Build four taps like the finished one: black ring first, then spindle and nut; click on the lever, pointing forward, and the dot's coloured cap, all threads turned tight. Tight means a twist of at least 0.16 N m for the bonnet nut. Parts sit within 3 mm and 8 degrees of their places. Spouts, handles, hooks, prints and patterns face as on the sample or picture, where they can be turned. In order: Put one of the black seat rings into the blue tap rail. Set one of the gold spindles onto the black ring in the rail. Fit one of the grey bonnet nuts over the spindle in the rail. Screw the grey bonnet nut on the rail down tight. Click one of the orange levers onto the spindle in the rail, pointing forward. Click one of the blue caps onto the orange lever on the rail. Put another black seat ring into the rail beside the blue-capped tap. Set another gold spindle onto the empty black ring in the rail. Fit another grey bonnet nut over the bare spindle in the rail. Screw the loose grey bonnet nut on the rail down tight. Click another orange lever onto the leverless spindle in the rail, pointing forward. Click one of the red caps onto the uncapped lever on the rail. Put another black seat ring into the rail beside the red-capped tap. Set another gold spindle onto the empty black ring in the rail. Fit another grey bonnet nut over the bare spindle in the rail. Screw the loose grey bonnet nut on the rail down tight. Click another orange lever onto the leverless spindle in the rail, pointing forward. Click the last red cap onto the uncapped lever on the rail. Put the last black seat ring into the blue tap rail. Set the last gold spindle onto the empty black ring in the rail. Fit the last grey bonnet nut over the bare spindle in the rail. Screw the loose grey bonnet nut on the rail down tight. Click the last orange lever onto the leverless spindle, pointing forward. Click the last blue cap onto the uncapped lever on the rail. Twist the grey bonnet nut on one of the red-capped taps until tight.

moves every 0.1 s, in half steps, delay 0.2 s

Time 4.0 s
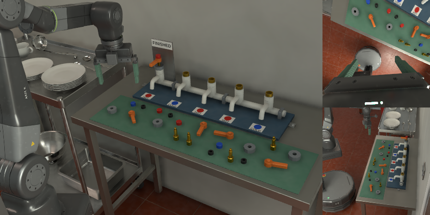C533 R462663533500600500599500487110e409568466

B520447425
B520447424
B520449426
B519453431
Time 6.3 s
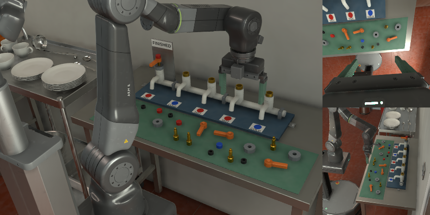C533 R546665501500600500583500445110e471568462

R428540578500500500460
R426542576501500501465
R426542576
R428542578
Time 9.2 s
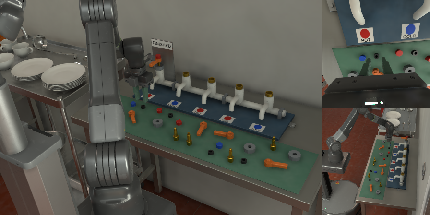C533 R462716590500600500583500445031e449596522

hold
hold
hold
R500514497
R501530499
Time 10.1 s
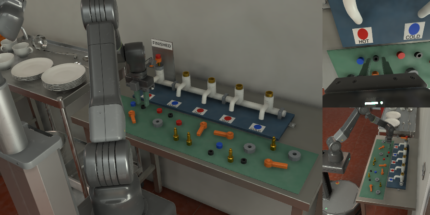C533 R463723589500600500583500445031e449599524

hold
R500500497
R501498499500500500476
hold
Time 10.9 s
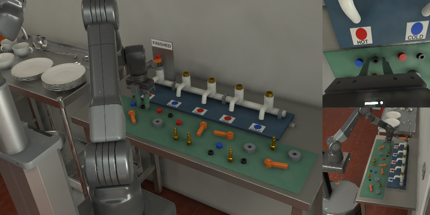C533 R463724590500600500583500445018e449600525

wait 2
R504480499
R511460503
R536444515
R563438525
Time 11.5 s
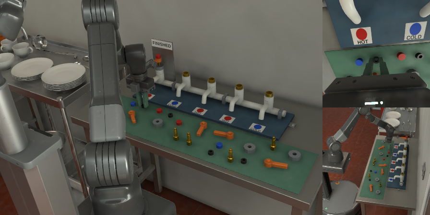C533 R464720590500600500583500445017e450598524

R581438533
R587442536
R588444537
R588444537
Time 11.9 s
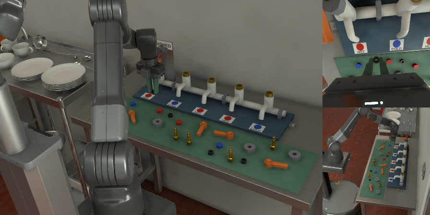C533 R479708597500600500583500445017e458598523

R588444537
R587448536
R577454531
R562462524
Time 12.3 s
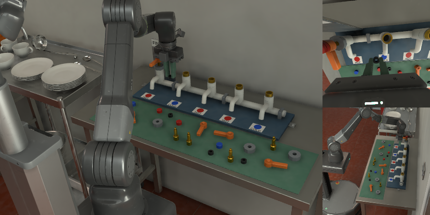C533 R498696606500600500583500445017e467602526

R542474518
R527486510
R515494505
R510500502
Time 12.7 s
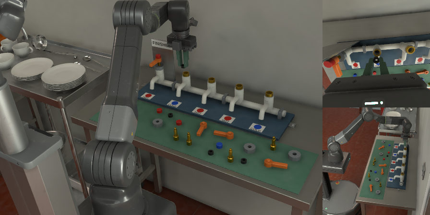C533 R508691610500600500583500445017e472606529

hold
hold
hold
hold
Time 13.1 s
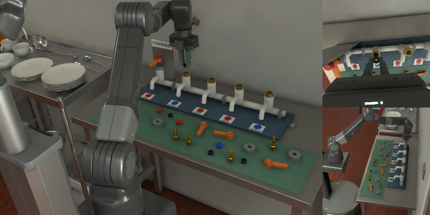C533 R509691611500600500583500445017e473607529

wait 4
R500510497501500501500
R500524500
R500530500
R499526499
R500516497
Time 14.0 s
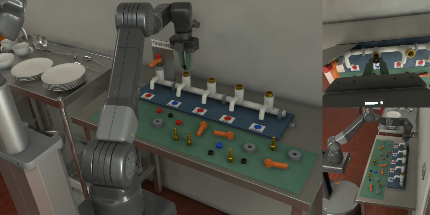C533 R509695611500600500583500444017e473609530

R500510497
R500510497
R500510497
R500510497
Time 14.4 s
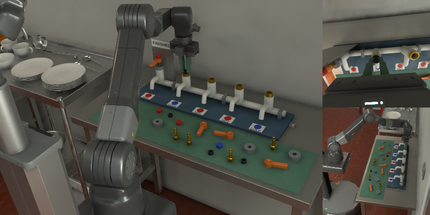C533 R509699611500600500583500445017e473610531

R500512497
R500508497
R500500497
hold
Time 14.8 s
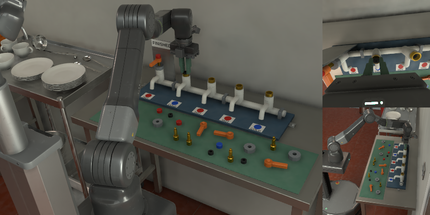C533 R509700611500600500583500445017e473610531

hold
R501496499
R501494499
hold
hold
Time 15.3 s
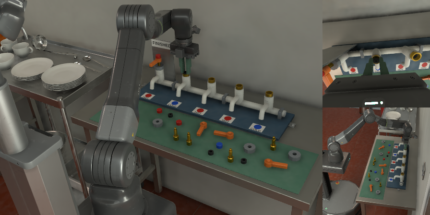C533 R509700611500600500583500445017e473610531

R501494499500500500512
hold
hold
hold
hold
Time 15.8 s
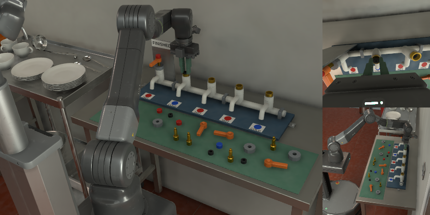C533 R509700611499600499583500445017e473610531

hold
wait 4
R497500497
hold
hold
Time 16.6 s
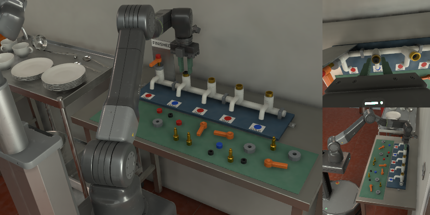C533 R509700611500600500583500445029e473610531

hold
R500482492
R498468480
R491472447
R485490418500500500497
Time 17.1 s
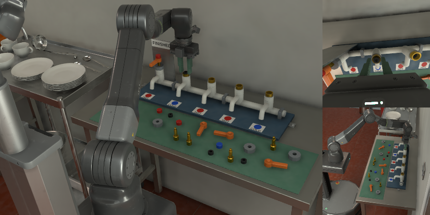C533 R509698611500600500583500445029e473608529

R481504399
R479512392
R481516391
R479518392
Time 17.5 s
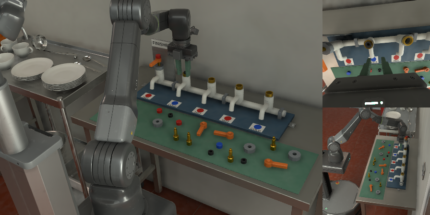C533 R506697593500600500583500445026e470594517

R479518392
R479516392
R479516392
R479516392
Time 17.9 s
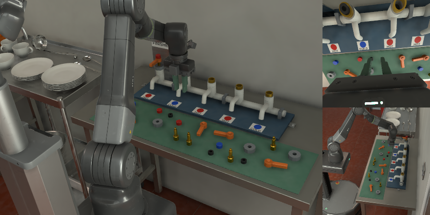C533 R502701570500600500583500445026e468583504

R479518392
R481518396
R483516411
R486514428
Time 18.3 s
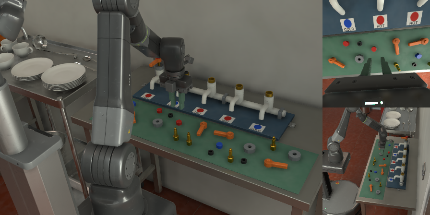C533 R498705548500600500583500445026e466577493

R491512450
R493512470
R497510486
R499510493
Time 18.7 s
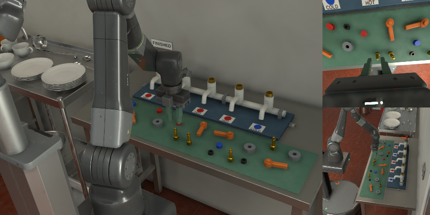C533 R496708534500600500583500445026e465575488

hold
hold
hold
hold
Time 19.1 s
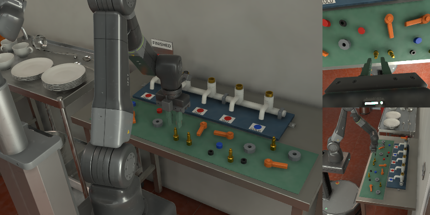C533 R495710533500600500583500445026e466575489

hold
R500500500
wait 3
R500514500
R500528500
R500536500
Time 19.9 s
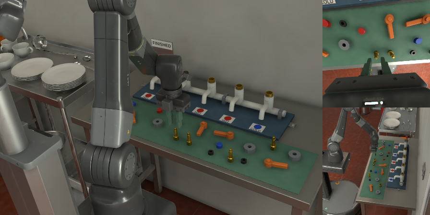C533 R495710533500600500583500445026e466576490

R500534500
R499528499
R499520499
R499512499
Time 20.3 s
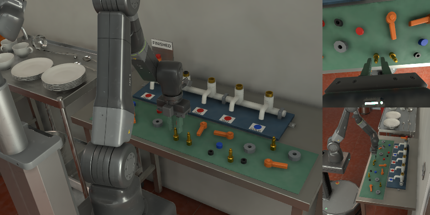C533 R495717534500600500583500445026e468579497

R500508497
hold
hold
R499498499500500500474
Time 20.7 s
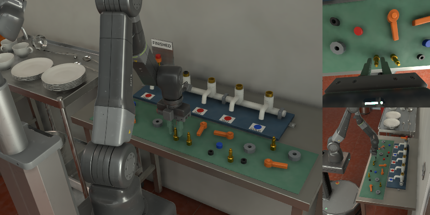C533 R495720534500600500583500445026e468580499

hold
R499500499
hold
hold
hold
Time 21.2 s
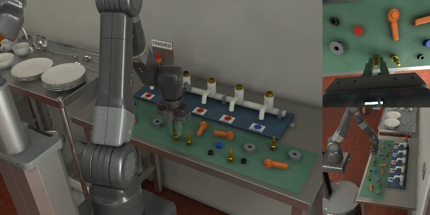C533 R495720534500600500583500445011e468580499

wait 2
R501484507
R505468523
R510456551
R514454578
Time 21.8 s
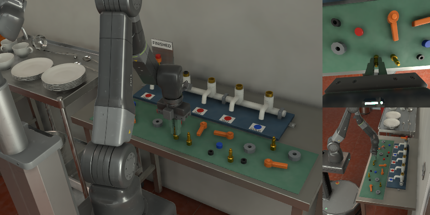C533 R496717536500600500583500445011e468579497

R518454594
R519454598
R519454598
R518456599
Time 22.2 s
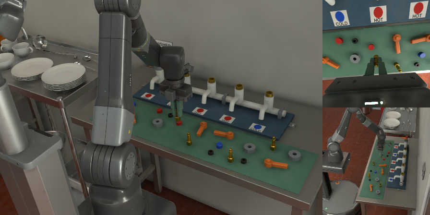C533 R499707554500600499583500445011e468581500

R518456599
R518456599
R519458598
R521462599
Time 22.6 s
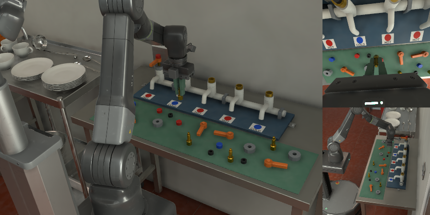C533 R503697579500600499583500445011e469587508

R521466602
R519472601
R515482588
R513492571
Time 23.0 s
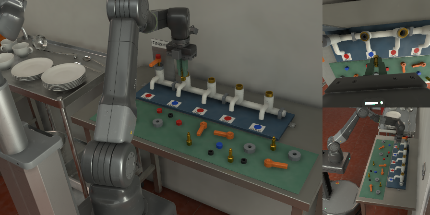C533 R507691598499600499583500445011e471597521

R509496550
R508498531
R504502516
R503504506
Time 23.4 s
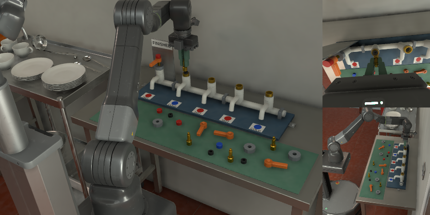C533 R509690611500600500583500445011e472607529

hold
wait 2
R500498497
hold
R501498496
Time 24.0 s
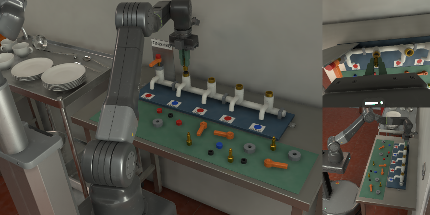C533 R509691611500600500583500445011e473608530

hold
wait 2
R499506499
R499514499501500499500
R500518497
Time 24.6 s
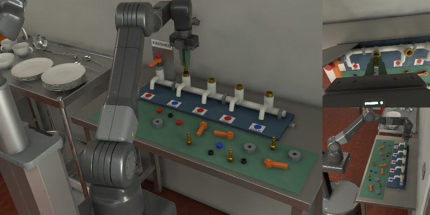C533 R509692611500600500583500445011e473608530

R500514497
R500518497
R500522497
R500524497
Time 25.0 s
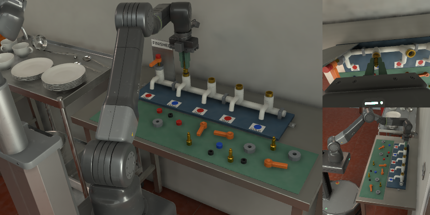C533 R509694611500600500583500445011e473608530

R500524497
R500524497
R500522497
R500510497
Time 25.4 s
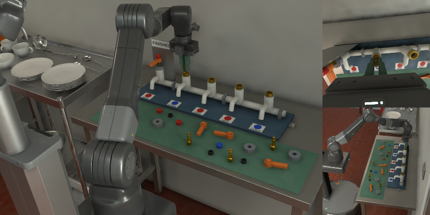C533 R509698611500600500583500445011e473610531

R500502497
R500500497
hold
hold
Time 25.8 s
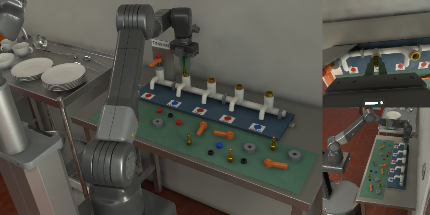C533 R509699611500600500583500445011e473610531

R500500497500500500513
hold
hold
hold
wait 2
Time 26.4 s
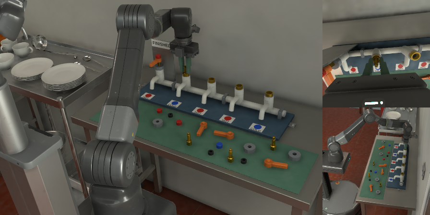C533 R509699611500600500583500445024e473610531

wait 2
R500478497
R500458497
R496432496
R486424494
R459444486500496500500
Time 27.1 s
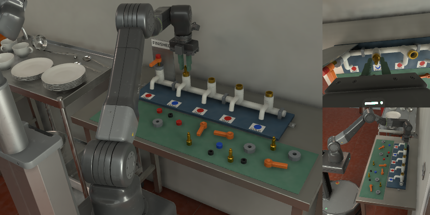C533 R509694611500600500583500445024e472607529

R434480478500490500529
R414512474500486500500
R407530470500484500500
R404538470500484500500
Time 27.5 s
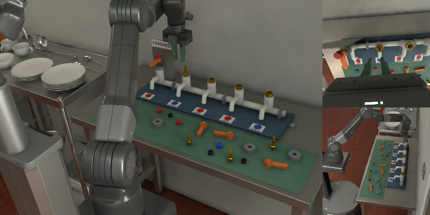C533 R499685608500600500586500449025e466599524

R404538470501484501500
R404540470500484503500
R404540470499484501500
R404538470500484500500
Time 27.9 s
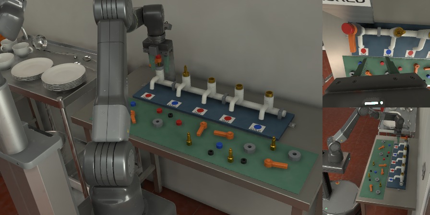C533 R478693602500600501591500459053e456595520

R404538470500484500500
R404538470500486500500
R406538471500486500500
R406536471501484501500
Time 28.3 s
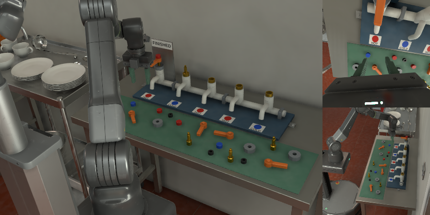C533 R458702596500600500595500470053e446593518

R409536471501484501500
R423532474500486500500
R440528480499490501500
R462522487
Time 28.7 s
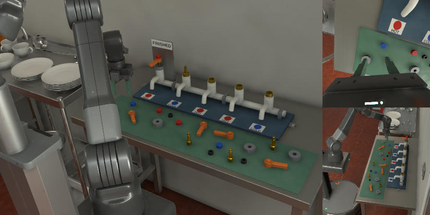C533 R438710590500600500598500481053e436594517

R478518491
R489512494
R496508496
hold
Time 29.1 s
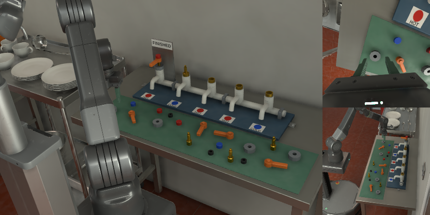C533 R430715587500600500599500484053e433595518

hold
R501498499
hold
R501500499
R500514497
R500530497
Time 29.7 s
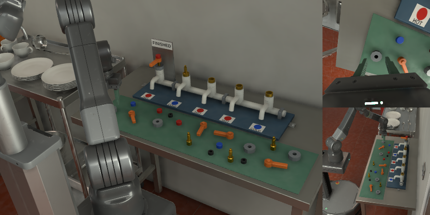C533 R430716587500600500599500484053e433596518

R500534497
R501528499
R501518499
R500510497
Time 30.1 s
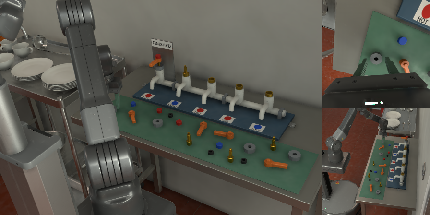C533 R430722587500600500599500484053e432599521

R500504497
hold
R501498499501500499478
hold
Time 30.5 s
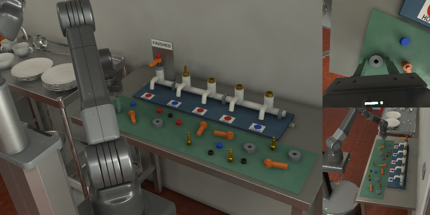C533 R430725587500600500599500484053e432600522

R500498497
hold
hold
hold
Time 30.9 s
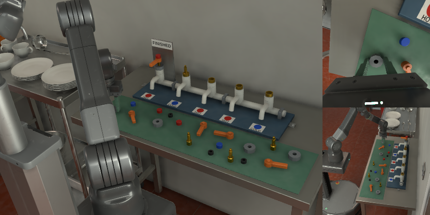C533 R430725587500600500599500484039e431600522

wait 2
R508484500
R520468503500494500500
R544454511500464500500
R568450518500432500500
R584448521499414501500
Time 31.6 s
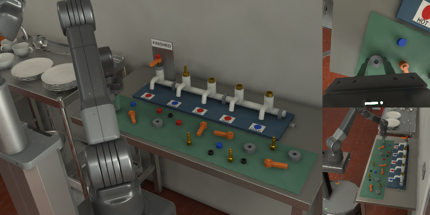C533 R433720588500600500599500489039e435597521

R590450522500406500500
R592450523500404500500
R592448523500404500500
R592448523500404500500
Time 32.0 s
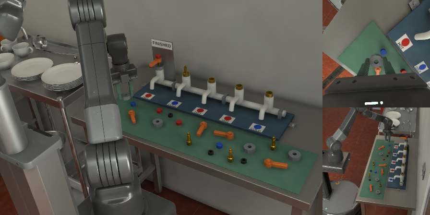C533 R453709594499600500582501558039e445595520

R592450523501404499500
R590452524501404499500
R590452524500404500500
R593454524500404500500
